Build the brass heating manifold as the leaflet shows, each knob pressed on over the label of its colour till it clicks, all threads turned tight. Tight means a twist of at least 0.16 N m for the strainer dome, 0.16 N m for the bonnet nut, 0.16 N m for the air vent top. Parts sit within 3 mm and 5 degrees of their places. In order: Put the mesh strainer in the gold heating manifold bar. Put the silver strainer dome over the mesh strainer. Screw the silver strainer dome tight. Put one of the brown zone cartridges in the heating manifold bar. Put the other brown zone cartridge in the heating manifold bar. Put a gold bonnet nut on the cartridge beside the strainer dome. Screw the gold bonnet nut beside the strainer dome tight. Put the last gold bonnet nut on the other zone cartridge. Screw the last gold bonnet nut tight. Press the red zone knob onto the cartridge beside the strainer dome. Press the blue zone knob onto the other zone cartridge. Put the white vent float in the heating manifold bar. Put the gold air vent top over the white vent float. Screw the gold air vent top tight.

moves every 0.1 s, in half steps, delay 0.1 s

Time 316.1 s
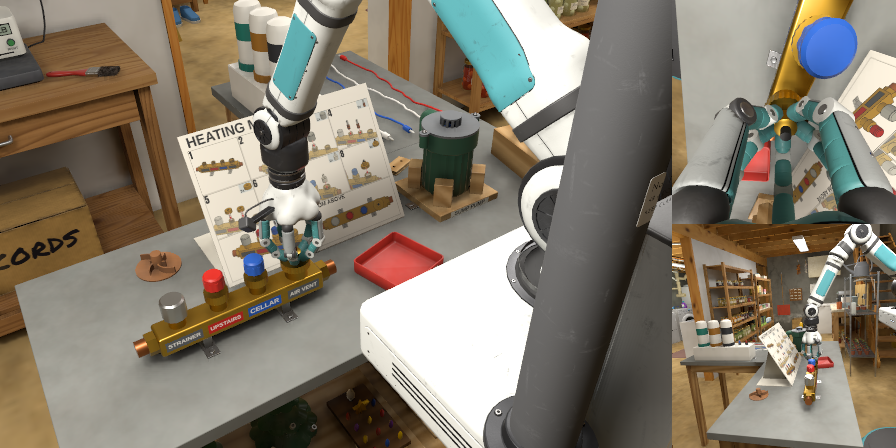C535 R475662461501600500525500597017t500484646i517495646m511514646r490512645l486496646e516516419

R501496503502604501500
R503496503502604501500
R503496503502604501500
R503496503500602500500
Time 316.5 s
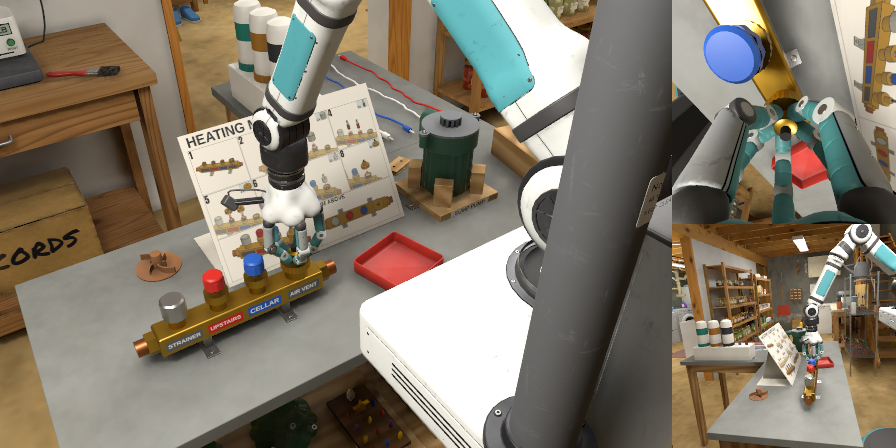C535 R475662460500600500586500552017t500484646i517495646m511514646r490512645l486496646e516515419

R503496503500576500500
R505496504502536501500i467509474m477472473r522477476
hold
hold
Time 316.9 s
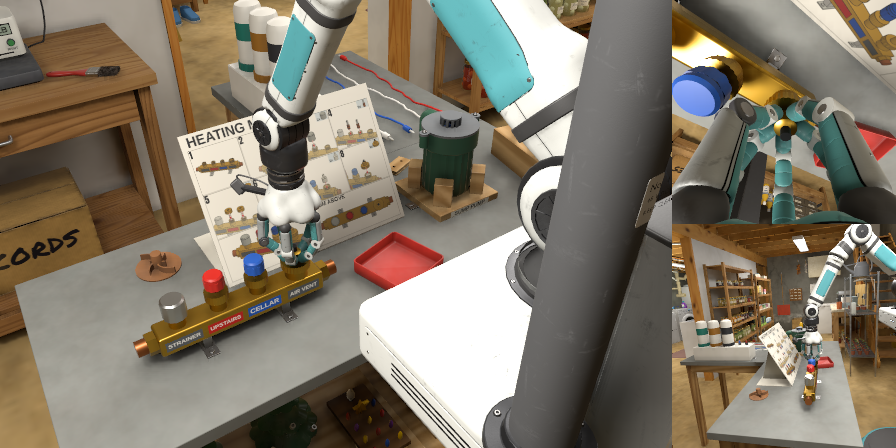C535 R475662460500600500598500519017t500484646i517495646m511514646r490512645l486496646e516515419

R505496504500522500500
R505496504500542500500m477473473l530508476
R505496504500532500500
Rt501525483i467511475m475474473l531506476
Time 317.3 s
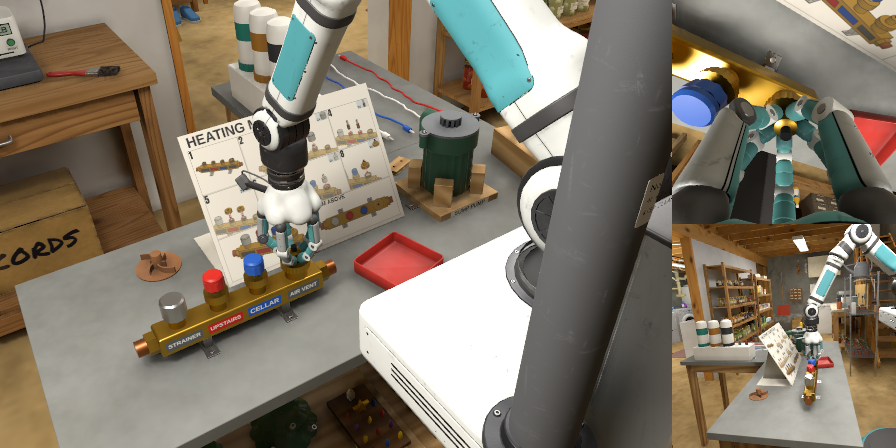C535 R475662460500600500600500500017t500484646i516493646m513513646r492513645l486497645e516516419

R505496504500504500500
hold
Rt501525483i468513475r520476477l531504476
hold
R505496504500512500500
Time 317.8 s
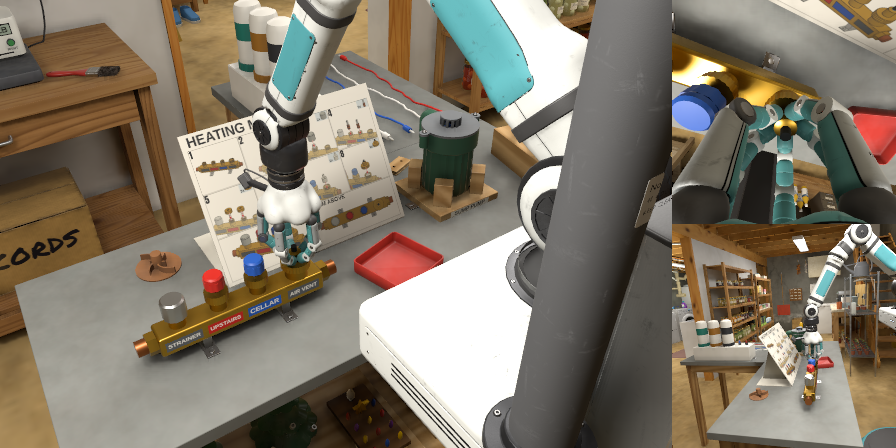C535 R475662460500600500600500498017t500484646i516493646m513513646r492514645l486497646e516516419

R507496505500522500500t501525483m473475473l532503476
R507496503502518501500
R505496502t501525483i470515475m473476473r520475477l533501475
hold
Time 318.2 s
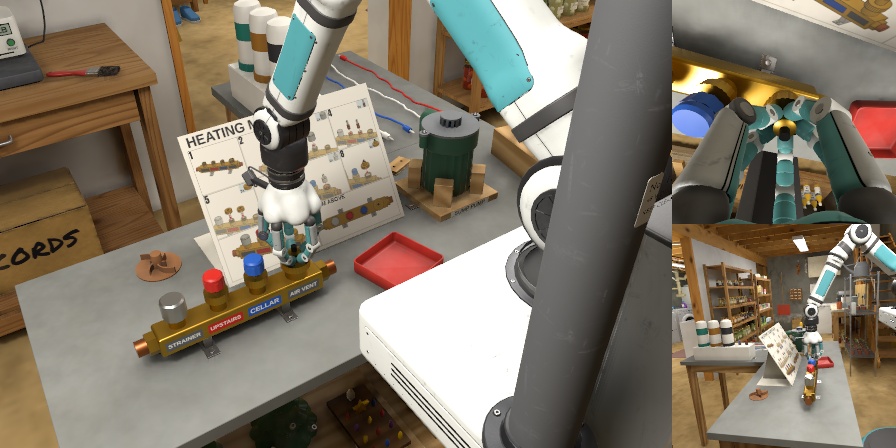C535 R475662461500600500599500487017t500484646i515492645m512512646r492514645l485498646e517515419

hold
R505496502501512498500t501525483i471517476m472477473r519474477l534500475
R505496502501522498500
R505496502500518500500t501525483r518474477l534499475
